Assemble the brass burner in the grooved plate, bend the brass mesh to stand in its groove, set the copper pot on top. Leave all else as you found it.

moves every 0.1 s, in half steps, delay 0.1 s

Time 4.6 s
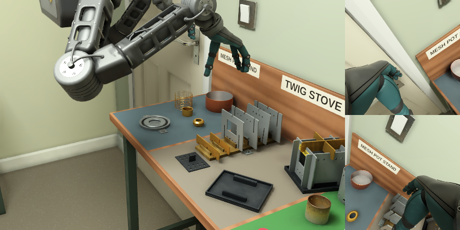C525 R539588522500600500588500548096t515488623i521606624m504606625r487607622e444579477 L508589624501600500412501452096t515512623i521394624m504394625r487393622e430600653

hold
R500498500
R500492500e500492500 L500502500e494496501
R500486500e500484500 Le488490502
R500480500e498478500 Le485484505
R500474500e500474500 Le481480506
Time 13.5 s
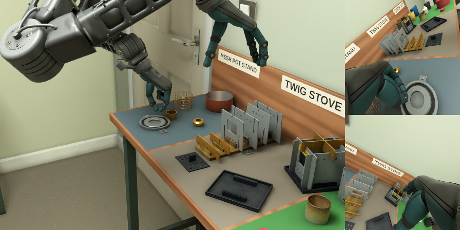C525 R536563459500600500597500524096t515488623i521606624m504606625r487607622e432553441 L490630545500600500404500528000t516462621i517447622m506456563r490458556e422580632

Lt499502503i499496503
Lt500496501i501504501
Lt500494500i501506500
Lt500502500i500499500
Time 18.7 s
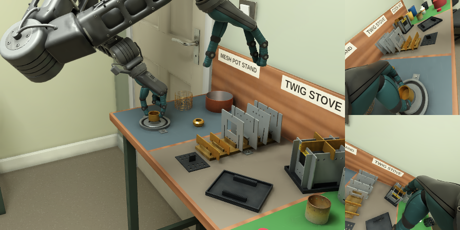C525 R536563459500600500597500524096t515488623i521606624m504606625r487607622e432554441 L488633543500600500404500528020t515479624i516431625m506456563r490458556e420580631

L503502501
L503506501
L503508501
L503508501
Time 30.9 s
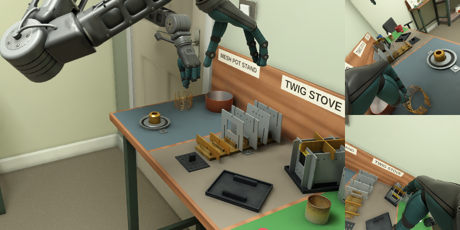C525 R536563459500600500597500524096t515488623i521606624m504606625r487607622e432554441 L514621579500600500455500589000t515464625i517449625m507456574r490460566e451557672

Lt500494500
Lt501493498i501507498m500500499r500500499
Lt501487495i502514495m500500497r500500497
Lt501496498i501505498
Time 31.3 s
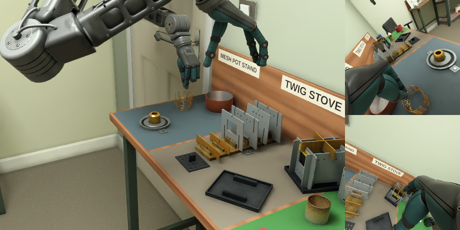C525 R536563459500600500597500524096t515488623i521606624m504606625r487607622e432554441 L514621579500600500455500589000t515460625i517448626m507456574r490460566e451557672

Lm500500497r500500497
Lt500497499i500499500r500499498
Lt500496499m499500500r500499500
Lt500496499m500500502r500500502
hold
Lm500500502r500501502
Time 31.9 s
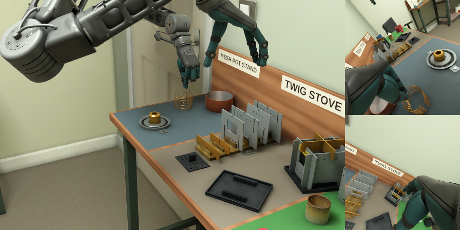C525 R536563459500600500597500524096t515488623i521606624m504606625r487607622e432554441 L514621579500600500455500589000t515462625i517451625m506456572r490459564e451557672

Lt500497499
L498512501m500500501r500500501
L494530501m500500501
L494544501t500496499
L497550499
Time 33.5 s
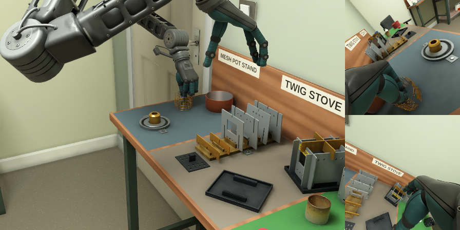C525 R536563459500600500597500524096t515488623i521606624m504606625r487607622e432554441 L513634580500600500455500589000t514462625i517450625m506456574r490460565e450561669

Lt501494498i501503499m500500498r500500499
Lt501494498m500500497r500500497
Lt501497499i500499500
Lm500500499r500500499
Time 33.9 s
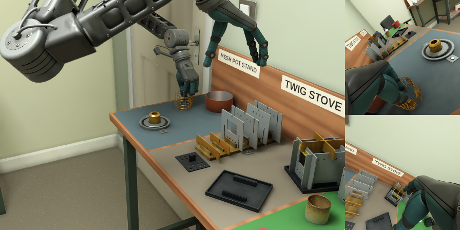C525 R536563459500600500597500524096t515488623i521606624m504606625r487607622e432554441 L513634580500600500455500589000t514461625i518450625m506456572r490460564e450561669

Lm500500501r500500501
Lt500497499
Lt500503499i499493501m500500502r500500502
Lt500510499i498483502m500500502r500500502
Lt500512500i497480502m500500502r500500502
Lt500509500i498483501
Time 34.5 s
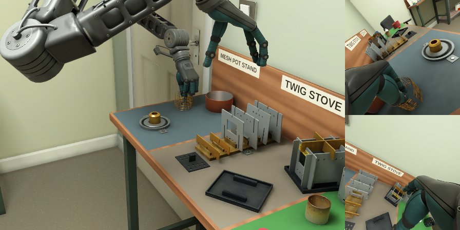C525 R536563459500600500597500524096t515488623i521606624m504606625r487607622e432554441 L513634580500600500455500589000t514464624i517447626m506456573r490460565e450561669

hold
Lt500505501i499489498
Lt500507501i499491497
Lt500509502i499490498
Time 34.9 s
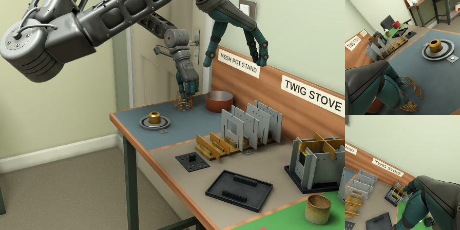C525 R536563459500600500597500524096t515488623i521606624m504606625r487607622e432553441 L513634580500600500455500589003t515466623i516439626m506456574r490460566e450561669

Lt500510502
Lt500508502i499487502
Lt500501500i499495502m500500499r500500499
Lt501494498i500502501m500500497r500500497
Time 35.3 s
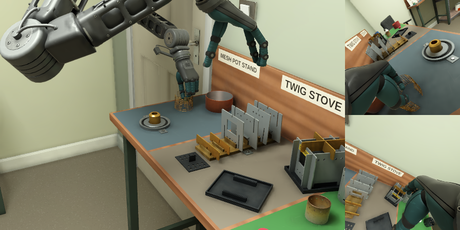C525 R536563459500600500597500524096t515488623i521606624m504606625r487607622e432554441 L513634580500600500455500589004t515467623i516439622m506456574r490460566e450561669

Lt501492497i501507499
Lt501493498i501506499m500500497r500500497
Lt499509502i499494502m500500502r500500502
Li498492503r500500503
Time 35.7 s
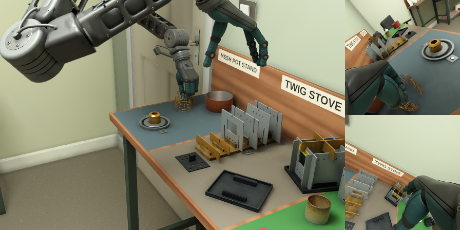C525 R536563459500600500597500524096t515488623i521606624m504606625r487607622e432554441 L513634580500600500455500589000t516460621i517443623m506456571r490460563e450561669

Lt499511503
Li499497501m500500501
Lt500506501
Li500496500
Lt499506501
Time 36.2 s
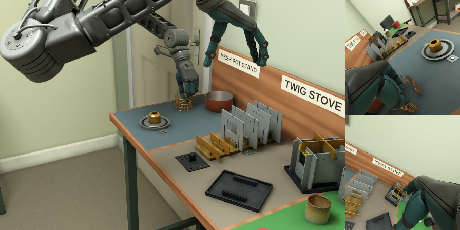C525 R536563459500600500597500524096t515488623i521606624m504606625r487607622e432554441 L513634580500600500455500589006t516468624i515438625m506456574r490460566e450561669

Lt499507502i499494501
hold
Lt499508501i499492501
Li499493501
Lt499508500i499492501
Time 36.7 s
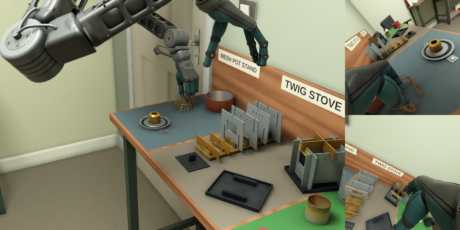C525 R536563459500600500597500524096t515488623i521606624m504606625r487607622e432554441 L513634580500600500455500589008t515470625i515437625m506456574r490460566e450561669

Lt499509501
Lt499510501i499491501
Lt499510501
Lt499510501
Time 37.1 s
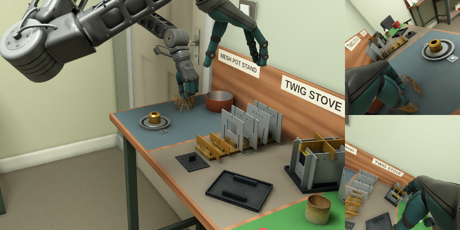C525 R536563459500600500597500524096t515488623i521606624m504606625r487607622e432554441 L513634580500600500455500589008t515469624i515437625m506456574r490460566e450561669

Lt499510501i498490501
Lt499510501
hold
Lt500510501i499490501
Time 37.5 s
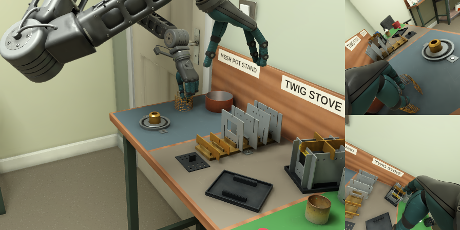C525 R536563459500600500597500524096t515488623i521606624m504606625r487607622e432554441 L513634580500600500455500589009t515471624i515436625m506456574r490460566e450561669

Lt500510501
Lt500511501
Li499490501
hold
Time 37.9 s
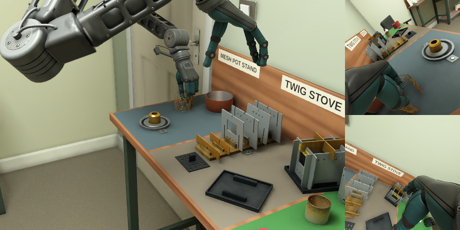C525 R536563459500600500597500524096t515488623i521606624m504606625r487607622e432554441 L513634580500600500455500589010t515471624i515435625m506456574r490460566e450561669

hold
Lt499510501
Lt500498501i500501501
Lt500496500i500504500
Lt500494500i501506500
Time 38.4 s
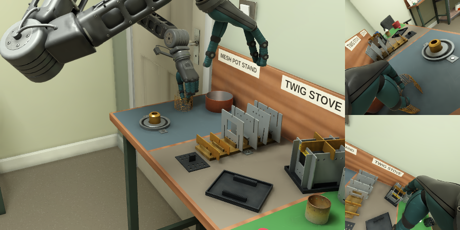C525 R536563459500600500597500524096t515488623i521606624m504606625r487607622e432554441 L513634580500600500455500589012t515472625i515435626m506456574r490460566e450561669

Lt500493499i501508499
Lt500495500i501506500
Lt500496500i500505500
Lt500496500i500505500
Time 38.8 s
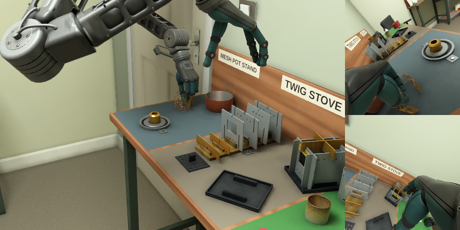C525 R536563459500600500597500524096t515488623i521606624m504606625r487607622e432554441 L513634580500600500455500589001t515465624i516442625m506456574r490460566e450561669

Lt500495500i501506500
Lt500495500
Lt500495500
L500492500t500495498i501506498
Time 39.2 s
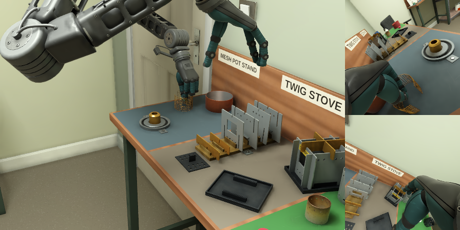C525 R536563459500600500597500524096t515488623i521606624m504606625r487607622e432554441 L513634580500600500455500589000t515461625i517448626m506456574r490460566e450561669

L500478500500496500500t501490496i502512496m500500497r500500497e504492507
L500464500500488500500t500495498i500506498
L500458500501476502500m500500497r500500497
L496458500501466502500m500500497r500500497
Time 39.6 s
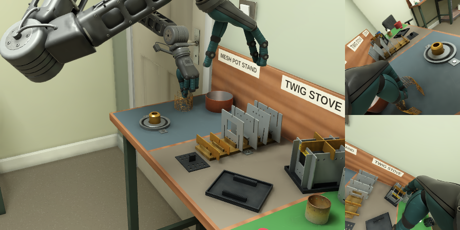C525 R536563459500600500597500524096t515488623i521606624m504606625r487607622e432553441 L513630580500600500452500588000t515460624i517449625m506456572r490460564e450560671

L490460503502464499500t500496499i500502500r500499498
L487470505502462499500i500501500m500501500r500499500
L492484502500454500500t501494498i501503499m500500501r500500502
L497496499500446500500r500500501
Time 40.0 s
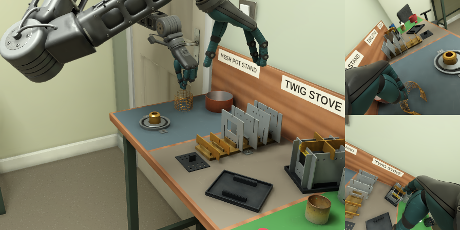C525 R536563459500600500597500524096t515488623i521606624m504606625r487607622e432553441 L511622580499600501431499572000t515460625i517449626m506456569r490459561e442562670

L499500498500440500500m500500499r500500499
L499500498502436499500
L501500497502434499500m500500498
L501502497502436499500r500500499
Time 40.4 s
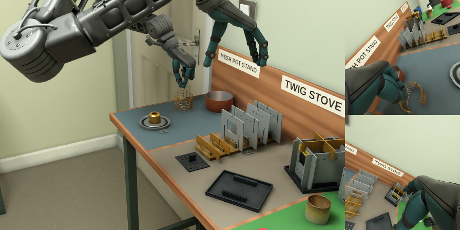C525 R536563459500600500597500524096t515488623i521606624m504606625r487607622e432553441 L511621580499600500407499536000t515459624i517448626m506457569r490459561e432570661

L500502500502440499500
L499500498502446499500
L499500498502456499500t500496499
L499500498502470499500
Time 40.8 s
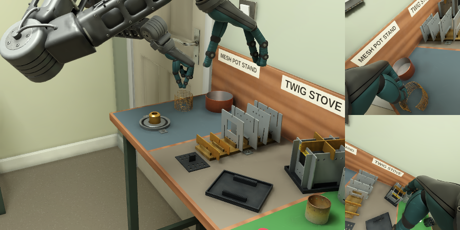C525 R536563459500600500597500524096t515488623i521606624m504606625r487607622e432553441 L511621580499600499400499492000t515459624i517448626m506456568r490459561e424577646

L500500500
hold
L500500500500500500500
Li501503498
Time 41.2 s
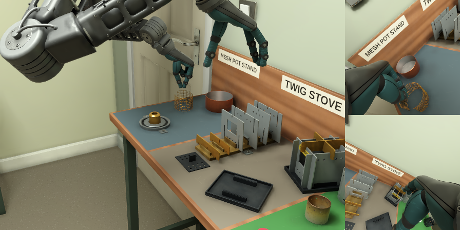C525 R536563459500600500597500524096t515488623i521606624m504606625r487607622e432553441 L511621580500600500402500479000t515460624i517448626m506456568r490459561e423578641

Li501503499
L503508496t500496498e507500501
L506522490500496500500e510504493
L507536487
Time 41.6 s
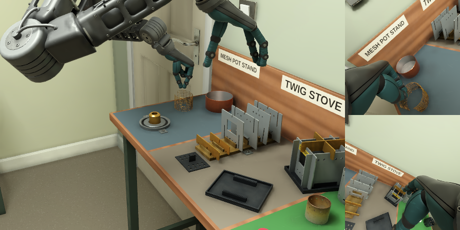C525 R536563459500600500597500524096t515488623i521606624m504606625r487607622e432553441 L511622580500600500402500478000t515459624i518447626m506456568r490459561e423578641

L506548490500496500500
L504550498
L502542499
L500528500
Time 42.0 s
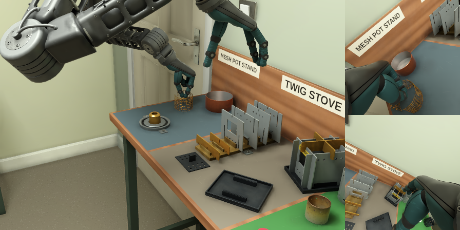C525 R536563459500600500597500524096t515488623i521606624m504606625r487607622e432554441 L513631578499600500403499475000t515459624i518448626m506456568r490459561e424579638

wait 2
L500500500
Lt500497499
Lt500498499i500502499
Lt500504500i499496500m500500502r500500502
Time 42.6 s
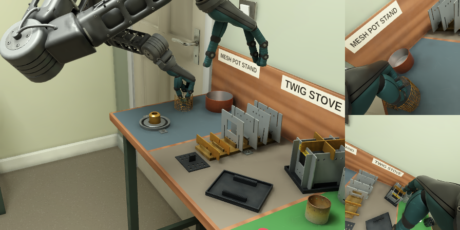C525 R536563459500600500597500524096t515488623i521606624m504606625r487607622e432554441 L513635578500600500403500476000t515459624i518448626m506456568r490459561e424579638

Lt500512500i498487500m500500505r500501505
Lt500514500i498485500m500500506r500501505
hold
Lt500511501i498488501
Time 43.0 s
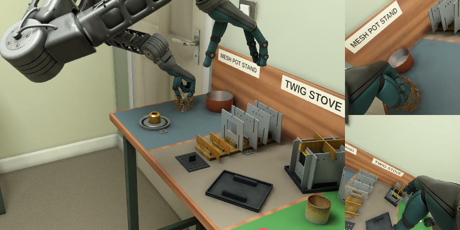C525 R536563459500600500597500524096t515488623i521606624m504606625r487607622e432554441 L513634578500600500403500476001t515465622i517442624m506456573r490460565e424579638

Lt500511502i498488501
Lt500511503i498488502
Lt499512503i497488502
Li497488502
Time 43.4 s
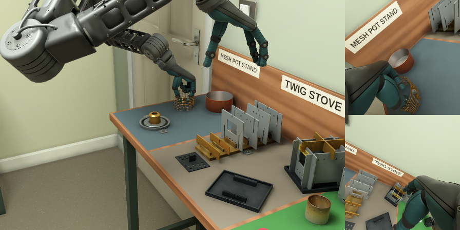C525 R536563459500600500597500524096t515488623i521606624m504606625r487607622e432554441 L513634578500600500403500476006t516468623i516437625m506456574r490460566e424579638

Lt499511502i498489501
hold
Lt499511501
Li498490501
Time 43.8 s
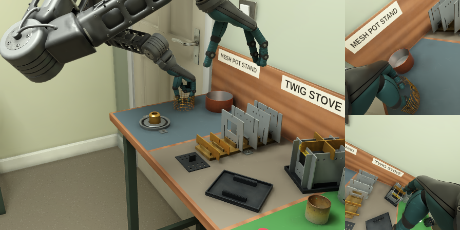C525 R536563459500600500597500524096t515488623i521606624m504606625r487607622e432554441 L513634578500600500403499476010t515471625i515435625m506456574r490460566e424579638

hold
hold
Lt499511500
hold
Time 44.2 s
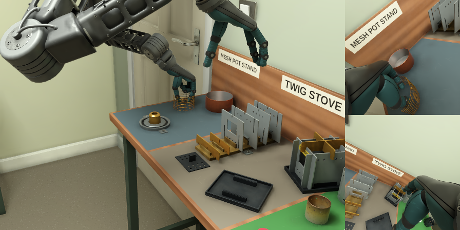C525 R536563459500600500597500524096t515488623i521606624m504606625r487607622e432554441 L513634578500600500403499476011t515471625i515434626m506456575r490460566e424579638

hold
Li499491500
hold
Lt500510501
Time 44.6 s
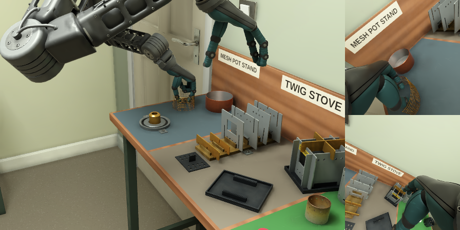C525 R536563459500600500597500524096t515488623i521606624m504606625r487607622e432554441 L513634578500600500403500476012t515472624i515435625m506456575r490460566e424579638

hold
Lt500507501i499493500
Lt500498500i500501500m500500499r500500499
Lt501489498i502509498m500500497r500499498
Lt502480494i503518494r500500497
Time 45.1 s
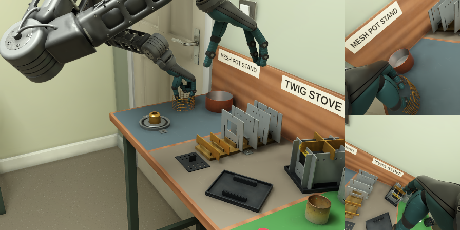C525 R536563459500600500597500524096t515488623i521606624m504606625r487607622e432554441 L513634578500600500403500476011t515472624i515435625m506456574r490460565e424579638

Lt502474490i504524490m500500497r500500497
Lt502481492i503518492m500500497r500500497
Lt499508504i499493504m500500503r500500503
Lt499507504
